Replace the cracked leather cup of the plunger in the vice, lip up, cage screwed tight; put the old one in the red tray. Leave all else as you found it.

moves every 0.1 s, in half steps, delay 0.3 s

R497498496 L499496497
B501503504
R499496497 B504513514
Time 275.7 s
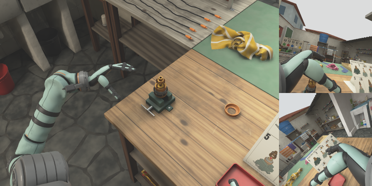C551 R545614278520525595595520475081t513490603i518589604m503590605e557624191 L479645371587534463451539422081t513510603i518411604m503411605e394684322

B508525527
B511536539
B513546549
B514553557
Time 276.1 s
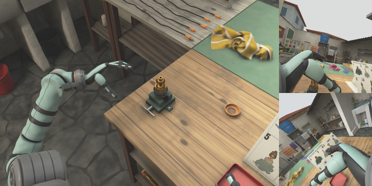C551 R543613283517524596595520478081t513490603i518589604m503590605e557624195 L475644373588534466454540421081t513510603i518411604m503411605e392684324

B515558563
B516560565
B516559564
B515554559
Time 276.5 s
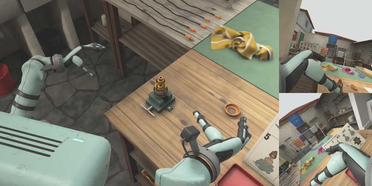C551 R532614322502525597598520493081t513490603i518589604m503590605e560624232 L450645400592534480467539414081t513510603i518411604m503411605e378684335

B513548552
B511540543
B509529531
B505517518
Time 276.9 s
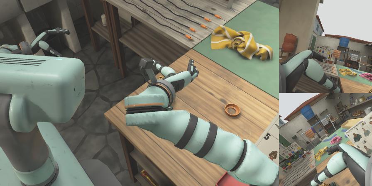C551 R510614364483525595597520512081t513490603i518589604m503590605e555624281 L415645425594534498484539409081t513510603i518411604m503411605e357684347

hold
hold
hold
hold
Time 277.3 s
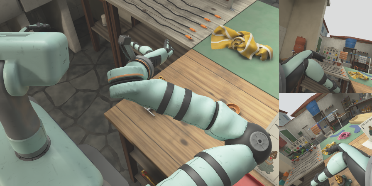C551 R499614380476525594596520519081t513490603i518589604m503590605e549624304 L398645433594534505491539408081t513510603i518411604m503411605e345684351

hold
hold
hold
hold
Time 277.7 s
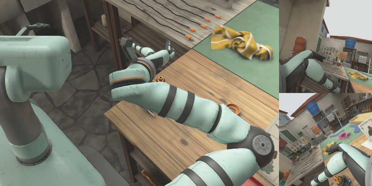C551 R500614378476525594596520519081t513490603i518589604m503590605e549624305 L400644431594534505491539408081t513510603i518411604m503411605e345684351

hold
hold
hold
R501498498502502505500
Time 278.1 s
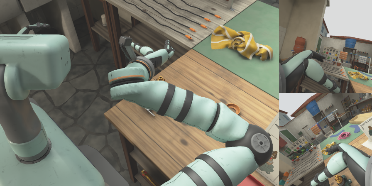C551 R499614378476525594596520519081t513490603i518589604m503590605e549624305 L399645432594534505491539408081t513510603i518411604m503411605e345684351

R505500498504504514500
R512504500505508524500e506508494
R517508498508512534500e508512490
R522510501513516546500e506516490
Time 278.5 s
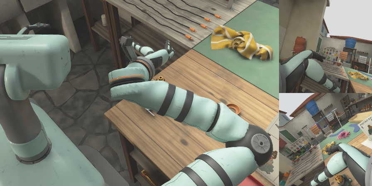C551 R500614379476523594595523519081t513490603i518589604m503590605e549624305 L399645432594534505491539408081t513510603i518411604m503411605e345684351

R527514501515520556500e508518486
R532520500516524566500e510522483
R537524500518528574500e511526481
R542532498521534582500e510528478
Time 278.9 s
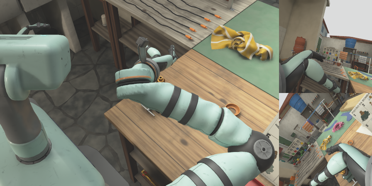C551 R504616380481509598586550512081t513490603i518589604m503590605e550627303 L399645432594534505491539408081t513510603i518411604m503411605e345684351

R546538496521540590500e512528475
R550544493523544595500e508530473
R549552491524550600500e510532469
R546558487523554607500e510532466
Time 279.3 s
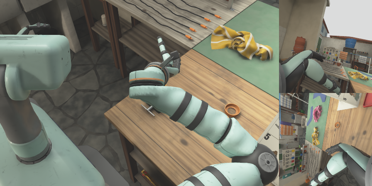C551 R513622380506489599545589507081t513490603i518589604m503590605e553632299 L399645432594534505491539408081t513510603i518411604m503411605e345684351

R544564486522558608500e511534463
R539568483523560611500e507534463
R533570482522564613500e506534460
R527570481520566612500e504532459
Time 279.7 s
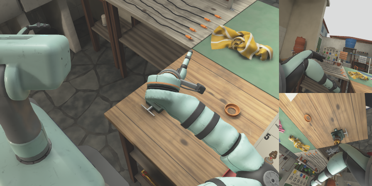C551 R526635378552494585474594522081t513490603i518589604m503590605e555639292 L399645432594534505491539408081t513510603i518411604m503411605e345684351

R521568479520568612500e504530456
R513566480520570612500e504530456
R511560481518570608500e501528457
R509554484517568605500e499526456
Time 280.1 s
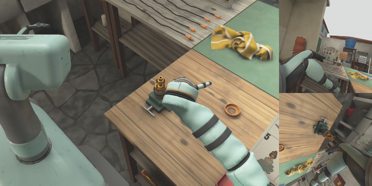C551 R533653373574540554433542561081t513490603i518589604m503590605e556647283 L399645432594534505491539408081t513510603i518411604m503411605e345684351

R505546487516566603500e498522458
R505540487515564597500e497522460
R507534488514562590500e496520461
R508528490512558585500e495516463
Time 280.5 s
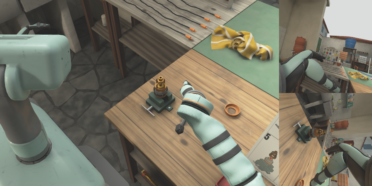C551 R534668369542586530466484593081t513490603i518589604m503590605e556653273 L399645432594534505491539408081t513510603i518411604m503411605e345684351

R509522491511552579500e495514468
R509518491510548572500e494514469
R511514492509544562500e495512472
R511510492507538554500e495508476
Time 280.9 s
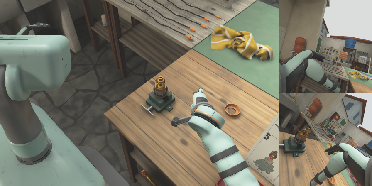C551 R534676367492595532528472592081t513490603i518589604m503590605e556657264 L399645432594534505491539408081t513510603i518411604m503411605e345684351

R510508494506532547500e496508479
R510506494506526538500e497506485
R507504495505520528500e498504487
R505502496502512517500e498504492
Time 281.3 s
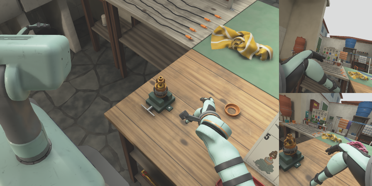C551 R536679367462581545565489575081t513490603i518589604m503590605e554660258 L399645432594534505491539408081t513510603i518411604m503411605e345684351

R502500497501506507500
R499498497501502503500
hold
hold
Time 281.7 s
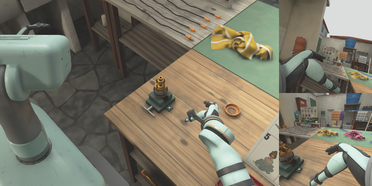C551 R537680366454572553575500566081t513490603i518589604m503590605e554661255 L399645432594534505491539408081t513510603i518411604m503411605e345684351

hold
hold
R499496497
R497494496
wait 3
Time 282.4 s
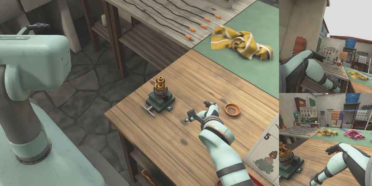C551 R537680366454571553576500565081t513490603i518589604m503590605e554661255 L399645432594534505491539408081t513510603i518411604m503411605e345684351

L504496497
L516498500501504503500
L536500502503510506500
R501498498 L556500502508516511500
L577500502512522516500
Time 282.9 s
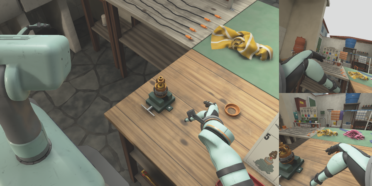C551 R537679366454571553576500565081t513490603i518589604m503590605e554661255 L400645432594534505490539408081t513510603i518411604m503411605e345684351

L595502498514526519500
L609502494519528524500
L619504491527528529500
L624504491540528531500
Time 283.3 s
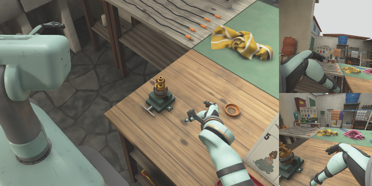C551 R537679366454571553576500565081t513490603i518589604m503590605e554661255 L415646432590543494474543414081t513510603i518411604m503411605e346683360

L626502499554524530500e546476594
L627498511572520526500e554474592
L630488522590516523500e562472590
L629474531609510517500e572472584
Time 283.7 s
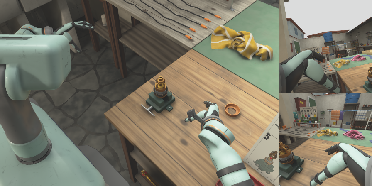C551 R537679366454571553576500565081t513490603i518589604m503590605e554661255 L441648431576564490447554435081t513510603i518411604m503411605e352679379

L630454529627506514500e578472573
L628438516641506510500e584468567
L626422495651506508500e582460562
L623412468661506507500e583450557
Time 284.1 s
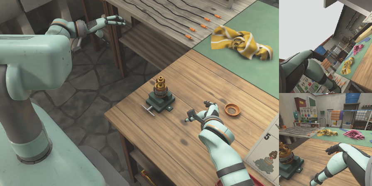C551 R537680366454571553576500565081t513490603i518589604m503590605e554661255 L470646438566567533432572490081t513510603i518411604m503410605e365673398

L618408435671508506500
L606414404679510503500
L594430376685512497500
L578456356687516492500
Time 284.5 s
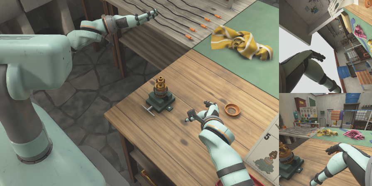C551 R537679366454571553576500565081t513490603i518589604m503590605e554661255 L498627436567500575429532563081t513510603i518411604m503410605e384663412

L560492350687520489500
L540528358686526487500
L522562375681534486500
L506588403678538485500e539402504
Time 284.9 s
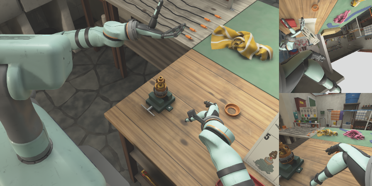C551 R537680366454571553576500565081t513490603i518589604m503590605e554661255 L518613406568427507433443548081t513510603i518411604m503410605e399647421

L493600434672544483500e536402497
L482600467662550485500e533406491
L473592499646554488500e528414486
L469576526633554492500e523422483
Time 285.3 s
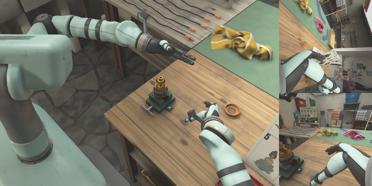C551 R537679366454571553576500565081t513490603i518589604m503590605e554661255 L521630379548480414425440472081t513510603i518411604m503410605e409627423

L470558545618550494500e521428479
L472542555604546498500e516436479
L471526560590542502500e509444480
L475514557573536504500e507458483
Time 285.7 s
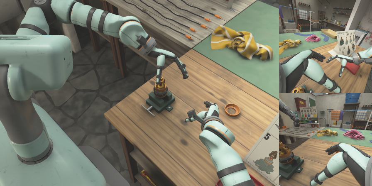C551 R537680366454571553576500565081t513490603i518589604m503590605e554661255 L515653381516570430406489467081t513510603i518411604m503410605e414609420

L482504549557528504500e506466485
L486498538543520505500
L489498524528512504500
L495496509512506502500
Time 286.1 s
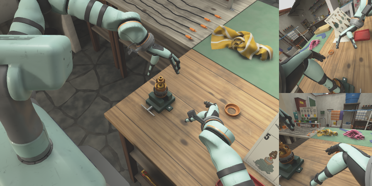C551 R537679366454571553576500565081t513490603i518589604m503590605e554661255 L509660397503598483400502494081t513510603i518411604m503410605e415597416

hold
hold
hold
L497498498
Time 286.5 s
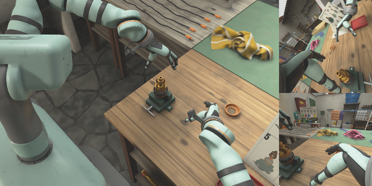C551 R537679366454571553576500565081t513490603i518589604m503590605e554661255 L507660402500600500400500503081t513510603i518411604m503410605e415593415

L497500498500498500500t500498501i500502501m500503500
L498516499500496500500t500492501i500508501m500508500
L498536499500492500500t500489501i500511501m500512500
L498560499500486500500t500494500i500507500m500510500
L498576499500482500500t500495500i500504500m500505500
L498576499501482498500t500496500i500502500
